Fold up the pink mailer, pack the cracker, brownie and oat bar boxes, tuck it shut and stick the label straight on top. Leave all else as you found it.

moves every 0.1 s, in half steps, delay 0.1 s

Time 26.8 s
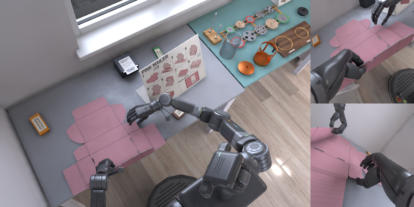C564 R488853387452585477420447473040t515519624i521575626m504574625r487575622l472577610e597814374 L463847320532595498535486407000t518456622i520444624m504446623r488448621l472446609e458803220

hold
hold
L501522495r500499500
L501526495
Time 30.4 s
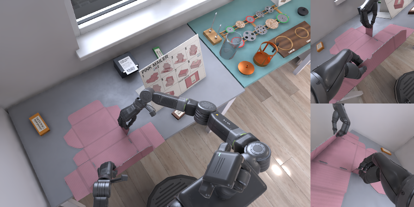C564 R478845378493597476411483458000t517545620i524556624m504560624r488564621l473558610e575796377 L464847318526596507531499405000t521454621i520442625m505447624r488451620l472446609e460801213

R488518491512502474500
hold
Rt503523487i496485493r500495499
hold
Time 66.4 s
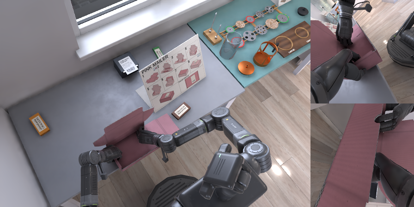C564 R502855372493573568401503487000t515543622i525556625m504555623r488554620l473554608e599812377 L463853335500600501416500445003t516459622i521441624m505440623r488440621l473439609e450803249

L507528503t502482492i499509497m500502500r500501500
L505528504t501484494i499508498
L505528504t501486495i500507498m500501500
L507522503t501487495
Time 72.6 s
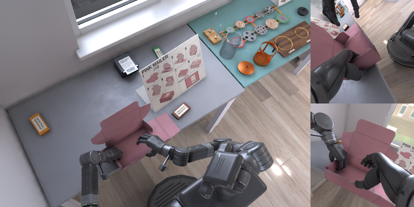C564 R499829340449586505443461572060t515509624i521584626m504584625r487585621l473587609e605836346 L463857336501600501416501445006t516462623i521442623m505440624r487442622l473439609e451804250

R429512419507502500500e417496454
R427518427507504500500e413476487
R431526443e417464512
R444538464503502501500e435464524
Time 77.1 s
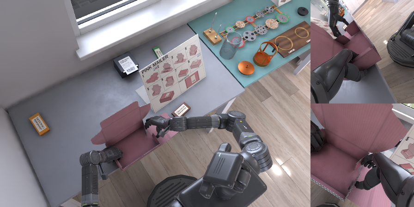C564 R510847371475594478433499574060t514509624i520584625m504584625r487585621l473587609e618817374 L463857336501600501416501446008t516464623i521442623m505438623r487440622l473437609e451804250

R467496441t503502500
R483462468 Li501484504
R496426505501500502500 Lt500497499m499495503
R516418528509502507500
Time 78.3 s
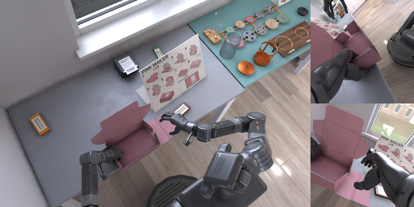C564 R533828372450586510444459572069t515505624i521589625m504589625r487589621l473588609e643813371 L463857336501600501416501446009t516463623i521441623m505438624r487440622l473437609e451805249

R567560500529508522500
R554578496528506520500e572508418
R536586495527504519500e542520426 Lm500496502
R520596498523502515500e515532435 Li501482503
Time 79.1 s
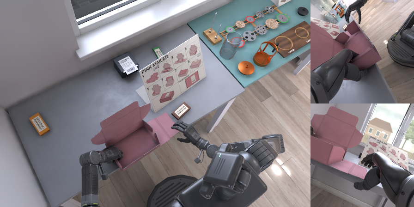C564 R547854372434566536461428558069t515505624i521589625m504589625r487589621l473589609e663819345 L463857336501600501416501445010t516463623i521439623m505438624r487440622l473437609e451805250

hold
Lt500499499
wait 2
R498502504 Lt500498500i500485504
Lt499505501i500489503m499496502r500497500l500497500
R498502504 Lt499500501i500495502m499498502r500499500l499500500
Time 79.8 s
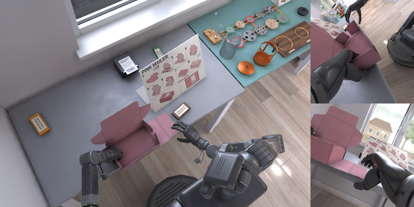C564 R546854372434566537461428558069t515505624i521589625m504589625r487589621l473589609e663819345 L463857336501600501416501445010t516464622i521440623m505438624r487440622l473437609e451805250

Lt500495499i500498501m500499501
Lt499504501i500496502m500497502r500497500l500498500
Lt499506501i500494503
R485502495 Lt499507501i500492504m499495503
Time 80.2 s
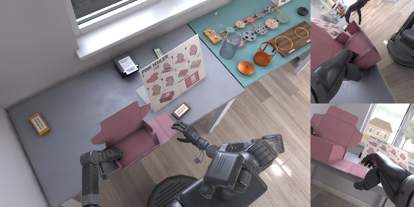C564 R546855372434566536461428558069t515505624i521589625m504589625r487589621l473589609e663819345 L464857336501600501416501446010t516465623i521442623m504440623r487438622l472436609e451805250

R464504482 L500524496i500491504m499494504
R447506478 Li500489504m499493504
R444506484 Lt500499500i501488504m499492504
R452504501 Li501487504
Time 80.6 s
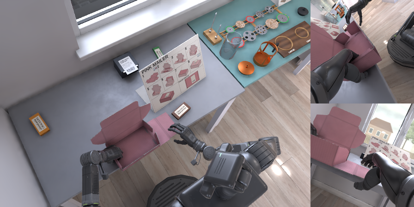C564 R541855369434566536461428558069t515505624i521589625m504589625r487589621l473589609e658824343 L464857336501600501416501445016t515472624i521442623m504439624r487436622l473434609e451805250

R464502517 Li501486504m500492504
R477490523 Li501485504m500492504
R488470514e495494519 Li501484504m500491504
R498448513e507486524 Li501483503
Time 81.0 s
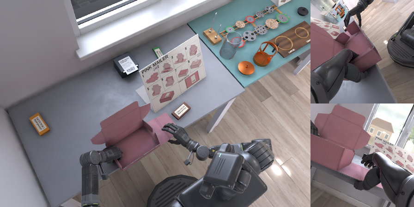C564 R533855371434566536461428558069t515505624i521589625m504589625r487589621l473589609e652828343 L463857336501600501416501445016t515470624i521441624m504438625r487436622l473434609e451805250

R509436523503500501500e515478529 Li501482503m499491503
R510424533504502502500e517474532
R511410538508504505500e513472534 Li500482503
R495404524508508505500t500503501e491490524 Li500481503
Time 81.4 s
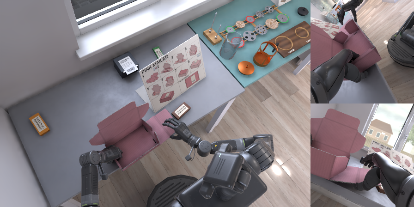C564 R534843374434565538461427557072t515502624i521589625m504589625r487589621l473589609e654824349 L463856336501600502416502445017t515470624i521440624m504437625r487436622l473434609e451805250

R471408498509514504500t500504501e456522508 Lm499491504
R451422476505520501500e417552489 Li501480504
R440442466500522500500t501505500e391566474 Li501479504
R435466462495524499500t503502500i500499500m500499500r500499500l500501500e379566458
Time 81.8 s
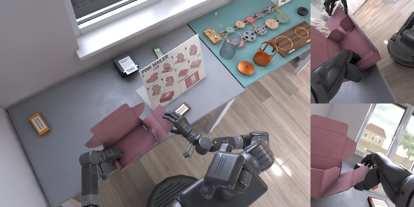C564 R530825375436560547469423556071t512503624i521589625m504589625r487590621l473589609e646827351 L463856336501600502416502445017t515470624i521439624m504437624r487436622l473434609e451804250

R433484461496528500500t505507501i499496500m500498500l500497500e374560440 Li501478503
R451506469492528498500r500498500l500496500e398544437
R480540486486526492500i500496500m499497500l499495500e441528447 Li501478503m500492504
R500568500481516488500
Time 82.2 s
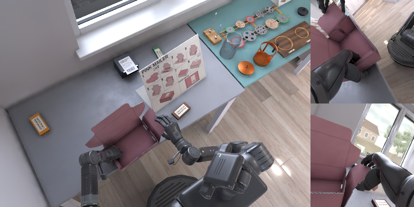C564 R519820368446563556478425562068t508504624i521586625m505589626r487589621l473586609e624838341 L463856336501600502416502445019t515470624i521438625m504435625r487436622l473434609e451804250

R506578506479502484500r500499500 Li501479502
R515566486483498482500t507503500i500501500 Li501479502
R529542448493502476500t507501500m499496500e513508467 Lm500494503
R519528426503508473500t504499500r502499500
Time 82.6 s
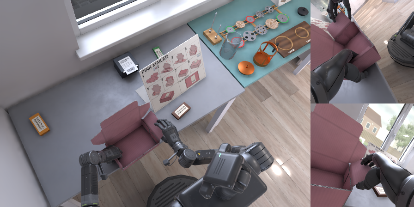C564 R521833367455573551474434571065t511508625i521584625m505592626r486590621l472584609e624840337 L463856336501600502416502445021t515470624i521434626m504435626r487436622l473434609e451804250

R484522435506512471500t501496500i500505500m498495500r503496501l500507499
R456520466503504473500i500504500m498493500r503494501 Li500487501m499495502
R449516500496490481500m497489500r504491501 Li500490501m499496502
R457518518488476488500m497489500r505488502 Li500491501
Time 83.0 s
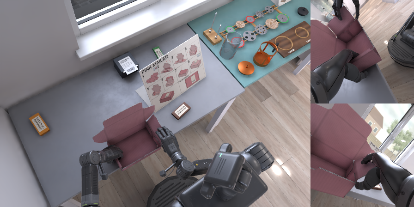C564 R522835357471577557467436569072t509505624i521588625m506596625r483599620l472589609e616842329 L463856336501600502416502445024t515470624i521429626m504434626r487435622l473434609e451805250

R471516517486468492500t514501502m497491500r505489501 Li500493501m500497501
R478514511488466491500t518504502m497494499r505493500e521486550 Li500494501m500497501
R481514504489464493500t521506503e524484553 Li501495501m500497501
R483514503489464493500t523508502m498499500r502499500e524482553 Li501496501
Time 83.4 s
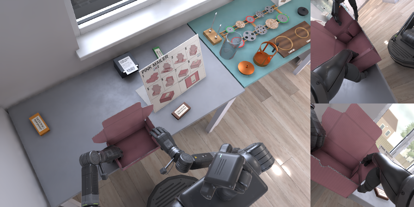C564 R516836358468583546448444564073t502499622i521589625m504586625r488585622l472591608e616840337 L463856336501600502416502445023t515470624i521430626m504435626r487435622l473434609e451805250

R485516498486464492500t524509502m499500501r502500500e524480548 Li501495502m500497502
R484518496486464492500t523510501m499501501r502502500e523476551 Li501495502m500497502
R483522494483464491500t522510501m499501501r503503500
R483522494484470493500t519509500m499501500r504505500
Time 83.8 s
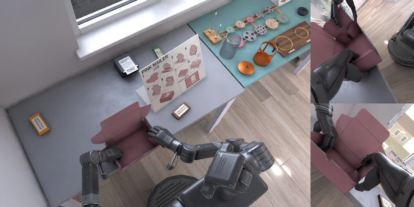C564 R515837358464587534430451552070t512502624i521589625m504587625r487584621l472591608e621836348 L464856337501600502416502445019t515470624i521437625m504437625r487435622l473434609e451805250

Rr504506501l500503500
R485520490489492497500r505507501
Rr505507501 Lt501497500i501488503m500494502
Rt512505499r506508500l501499501 Lt501496499i501487503
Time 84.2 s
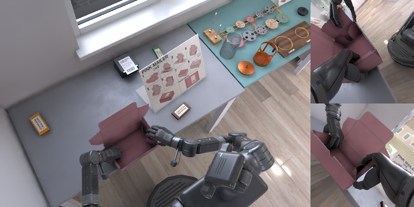C564 R514837358462588527424453545069t518506625i521589625m504591625r485585622l472593608e623833353 L463857336501600502416501445020t514473625i521439625m504438625r487435622l473434609e451805250

Lt501497499i501484503m500492502r500498500l500498500
R491512493493498500500t511505500m498496501r507509499 L503526493492500507500i501483503m500491502
R494504494497498499500t511504500 L503524493488500512500i501481502m500491502l500498500
R498496497500498500500t510504500m498495501r507510499 L503522493488502514500t501499500i501479502m500490502r500498500l500497500
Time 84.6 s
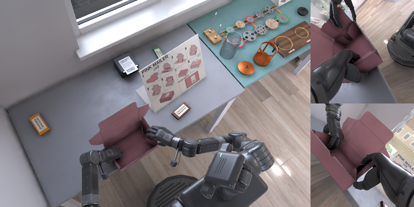C564 R515837358462588528424453545069t518506624i521589625m504591625r485586622l472590609e623833353 L463856336499600501417500445021t515473624i521439625m504435625r487434622l473432609e451804250

R499486494499500503500t508503500r508510499 L503522493488502514500t501500500i501479502
R496474486494512506500t506503500m498495500r508511498 Lt500501500i501480502m499492502
R491466477492522510500t503502500r508511498 Lt500502500i501480502
R488460477493526516500t501502500
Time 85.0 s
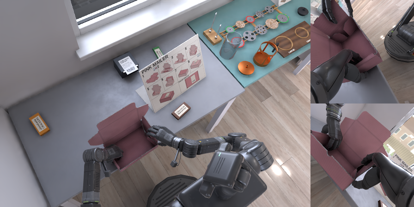C564 R515835358462588530426452548068t523506625i521589625m504590625r487588623l473590609e622834352 L463856336491599495417490445024t516472624i521434625m504431625r487432622l473430609e450803251

R488464479501526521500t502502500m498495500e465522453 Li501480502
R487464487507524524500t502503500 L502528496495500503500i501480502
R487464494514522527500m498495500r506508497 Li501480502m499495503
R488458500518520531500t504506501r505508497 Lt500496499i500493501m500498501r500503500l500504500
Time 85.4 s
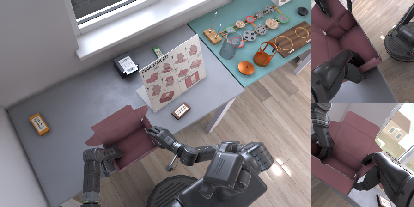C564 R514828355460585535440447560071t517503624i521589625m504589626r489590622l473590609e614839343 L463855335491600495417490445027t515474624i521434624m504430624r487432622l473430609e450803251

R496458505521514532500r504506498 Lt500489498i500501501m500501501
R534472515517504529500t505509501e563494504 Lt501482496i499505500m500503500l500503500
R578488526509496527500t504511501m498499500r504504499e626478528 Lt501481496i499506500
R603502541504492523500t500506500m497500499r503503499e662456539 Lt501487497
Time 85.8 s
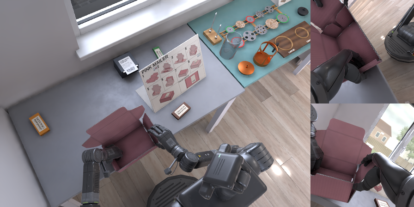C564 R515819355449571548458431559068t519504625i521589625m504586626r489593621l473590609e617840339 L462855335492600496417491445018t515470623i521438623m504434623r487435622l473433609e450803251

R606508553502488522500t496502500m497501499r503503500e671432541 Lt501496499i500498501r500501500l500501500
R590526558500488516500m497502499r503503500e654418536 Lt500502501i500497501m500496502
R575542556499488510500t491496500r503504500e629416528 Lt500504501i500496501r500502499
R547534540t489494500m498503500r503504500e577442517 Lt499505502i500496502m500495502
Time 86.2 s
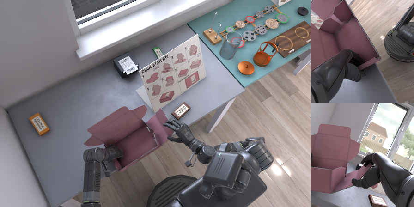C564 R534821364436563543465426557061t527511625i521589625m504586625r489591621l473590609e649828347 L463856336492600495417490445010t516463622i521439623m504436623r487435622l473434609e450803252

Rt487493500 Lt500505501i500495502
Rt484496499m498501500r503503500 Lt499509502m500496502r500496500l500496500
Rt495498500m497499500r502503499 Li501493503m500495503r500495500
R498502504502500499500t500499500r502502499 Lt500505501i501492503l500496500
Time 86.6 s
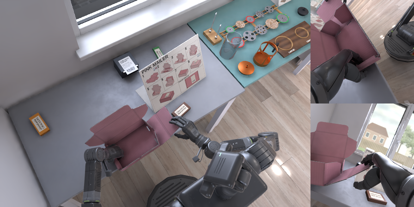C564 R540826368433562541465425556070t515505624i521589625m504591625r488591622l473590609e659821349 L464856336491599495417489445017t515469624i521438623m504436623r487435621l473433609e450803252

Rt503500500 Li501491503m500494503
Rm497498500 Li500489504m500493504
Rr502501500 L500516496i500488504m500492504
L503502501i500487504r500501500
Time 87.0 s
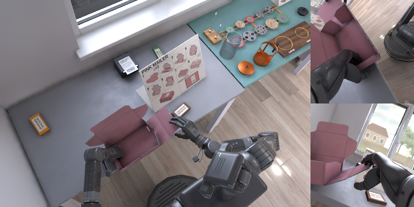C564 R540826369433562541464425555070t515504624i521589625m504590625r488591621l473590609e659821349 L463856336491599495417489445022t515474624i521438624m504435624r487431621l473430609e450803252

R499508503m498498500 L504498502i500487503m499492503
R502526503m498498500 L505500504i500488502
R504540502r502501500 L507502503501502497500t500503500i500487501m499493501r500497500l500498500
R505542501m498498500 L508500505505504492500i500489500m500495500
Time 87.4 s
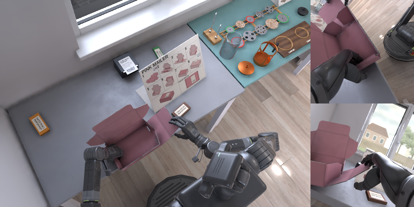C564 R540828369434562542464425556070t515504624i521589625m504590625r488591621l473590609e659821348 L463855336490599493417488445029t515474624i521430627m504429627r487432621l473430609e450803252

R504542502 L508498505508504486500l500498500
R504544502r502500500 L506496506510504485500i500497499m500502499
R504534502m499498500 L505470504507504489500t500503500i500504499m500502498r500498500l500497500
R503518501 L506428506504500495500t500502500i500507499m500503499
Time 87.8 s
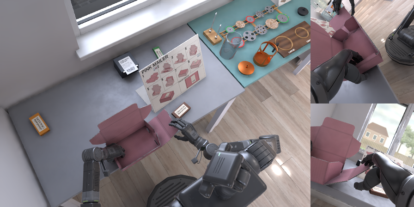C564 R541837369433562542465425556070t515504624i521589625m503589625r488590621l473590609e660822345 L465854337498600498415497447039t515476624i521420627m504425627r487429621l473427609e450804252

L512402512t500504500i500503499m500499499r500496500l500496500
L521408520l500497500
L540438537t500505500i500497500m500495500r500495500l500495500
Rm499499500r502501501 L565470554t500504500e507504559
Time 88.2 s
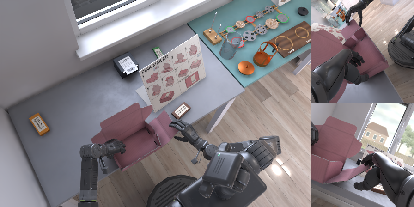C564 R541839369433562542465425555070t515504624i521589625m504589625r488590621l473590609e661822344 L467838339500600500415500447041t515481625i521425625m504426625r487425621l473423609e448800254

L572516559499500498500t500503500i500498500e517518560
L558562547t500501500
Rr501501500 L536590530
Rr501501499 L516592511
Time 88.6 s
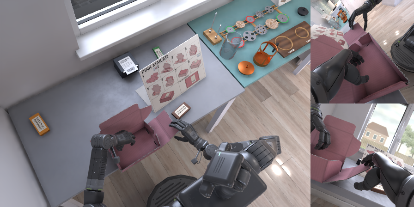C564 R541839370433562542465425556070t515504624i521589625m504589626r488590622l473590609e661822344 L479840350500600500415500447047t515484625i521422625m504422626r487422621l473420609e451803264

L504578502t500501500i500498500m500499500r500498500l500498500
Rm499499499 L502564499
R503490505500502500500 L500542500l500499500
R508476514500504500500e504490514 L500518500t500501500
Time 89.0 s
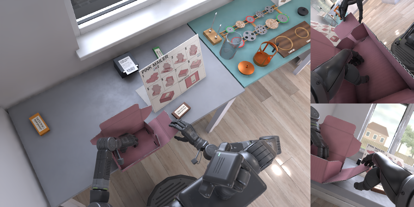C564 R541839370433562541465425556069t515504624i521589625m503588625r488590622l473590609e661822344 L482856351501600500415500447048t515485624i521421625m504422625r487420621l473418609e455809265

R511464519500506500500m501501500r499500500e507486519 Lm500498500
R511460522500506500500
R508468518
R503482510500502500500t500501500
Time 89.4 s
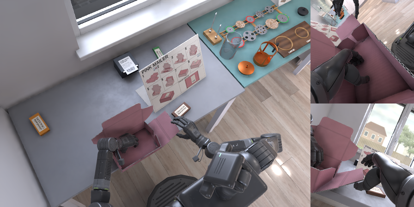C564 R544833372435562544467425557070t515503624i521589625m504589625r488590621l473590609e662819347 L482856352500600500415500447050t515486624i521421625m504422625r487420621l473418609e455809265

Lm501498501
R497500502
Li500499501
hold
Lm500498501
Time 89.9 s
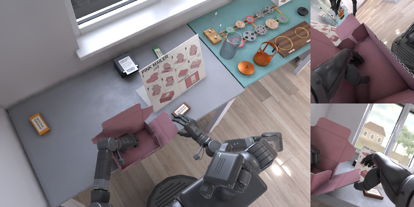C564 R544831374435562544467425557070t515504624i521589625m504589625r488590621l473590609e662819348 L482856352500600500415500447050t516486624i521421625m504421625r487420621l473418609e455809265

R484498505500502500500 Lt498499500
R460496507
R439484499502504499500
R430464484502510499500 Li500498500
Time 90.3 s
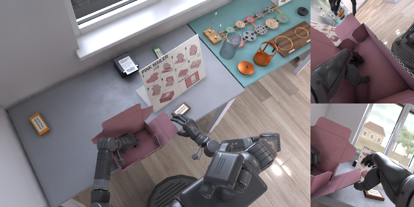C564 R541830374435562545468425557070t515504624i521589625m504589625r488590621l473590609e659821348 L482856352500600501415501447050t515486624i521421626m504421625r487420621l473418609e455809265

R431452469500516500500e392568478 L498518497498500501500
R432454464497522499500e376568464 Lt498498500
R434468463495526499500e370560449 Li500498500m499498500
R436482463497526499500t501501501e375546439
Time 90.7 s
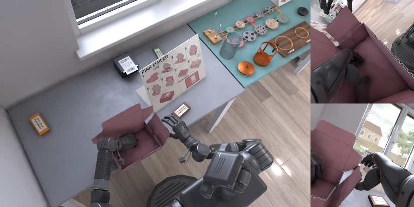C564 R528823369441562551474425560070t514504624i521589625m504589625r488590621l473590609e638835343 L482856352500600501415501447050t515486624i521421625m504421625r487420621l473418609e455810265

R449492470497520499500
R473496486
R492498498500502500500
Rt502501500 Lm500500501
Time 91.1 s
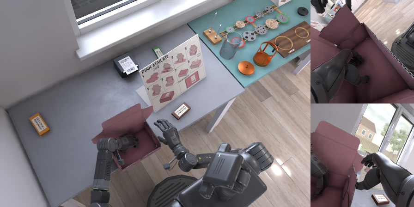C564 R518820363449563558482426565069t514504625i521589625m504589625r488590621l473590609e619841334 L481856352500600501415500447050t515485624i521420625m504419625r487420621l473418609e455809265

hold
R500506504497502499500 Lm500500501
R507530508491508496500 L499518498t498499500
R512558509482514490500 Lm500500501
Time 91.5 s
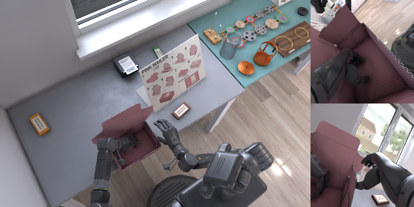C564 R519820363449563558482426564069t515505625i521589625m504589625r488590621l473590609e619841333 L482856352500600501415500447050t515486624i521421625m504420625r487420621l473418609e455809265

R511574507479506484500e512502486
R511572498481496483500t501499499e522498498
R520552467490496480500e520502483 Lt498500501
R527528435502504476500t501498499e504508456 Lm500501501
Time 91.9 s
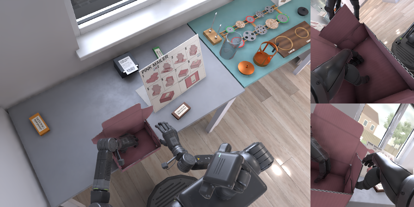C564 R521834363457574552478436574067t515506625i521589625m504589625r488590621l473590609e622842331 L482856352500600501415501447050t515486624i521421625m504420625r487420621l473418609e455809265

R501510434507510473500t501497500
R467504457507512473500
R450500495502498480500t499500501 Lt498499500
R454498520497482488500
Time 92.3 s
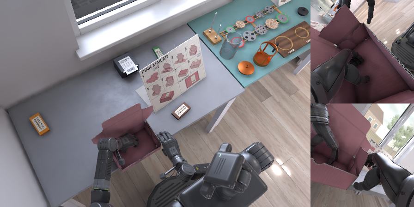C564 R523838352473579555471439573070t516504624i521589625m504589625r488590621l473590609e616843322 L482856352500600501415500447051t515486625i521420625m504421625r487420621l473418609e455809265

R470500525491470493500t499501500i501501500 Li500501500
R482502513489466493500 Lt498499499
R487504505489464493500t501503500i502501500e525492550
R488506503490462492500e524488556
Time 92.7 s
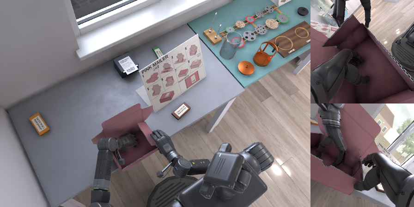C564 R517838354471583547455444570072t514502624i520589625m504589625r488590621l473590609e614843327 L482856352500600501415500447051t515486625i521420625m504421625r487420621l473418609e455809265

R489506502489462490500t501505500e525486557 Lm500499501
R489508502489462490500i502499500 Li500501500
R489510502488464491500t501506501i502498501
R494510501489466493500t501506501i502497501 Lt498497500
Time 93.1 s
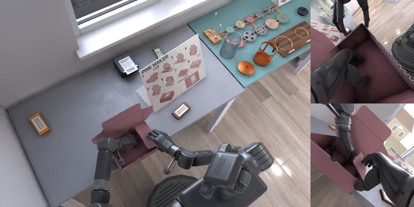C564 R514839354466588534435452559073t515502624i521591625m504589625r488590621l473590609e618840338 L482856352500600501415501447051t515487624i521420625m504421625r487420621l473418609e455810265

R497506502492476495500 Lm501498500
Ri501496500
hold
Li500502500m500499501
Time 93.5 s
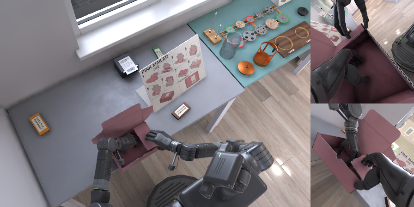C564 R514840353465591523424458550070t516504624i522591626m504589625r488590621l473590609e621837345 L482856352500600501415501447051t515486624i521420625m504421625r487420621l473418609e455810265

Rt500504500i500497500 Lt497497500
R504504502499492498500
R513506502499476494500t499504500i500496500 Li500503500
R519506505498466492500
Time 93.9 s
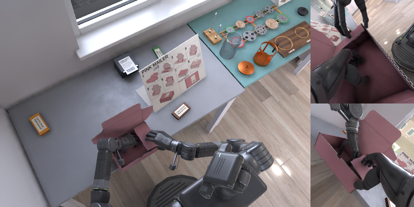C564 R514840353464591522422458547068t516506624i522590625m504589625r488590621l473590609e621837346 L482856352500600501415501447051t515486624i521420625m504420625r487420621l473418609e455810265

R519508505496462493500i499496500
R515508502496460493500t499500500 Li500503500
R509508499495460491500t499499500 Lt498496500
R503508498497458490500t500497500m500499501e516444570
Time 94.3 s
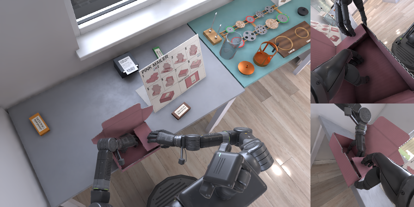C564 R518841353464593511411463525066t515508624i521588625m504590625r488590621l473590609e629829358 L482856352500600501415501447051t515486624i521420625m504421625r487420621l473418609e455810265

R499510498498458492500i500499501e508442565 Li500503500
R495508503499458494500t501500500i500499500m500499500r500496500l500498500e503442561 Lm499499501
R491510508498460497500t500509500i500496500m501498500e494444557
R488510514498460497500t501519499i500491500m501495500r500495500l500497500e487440557
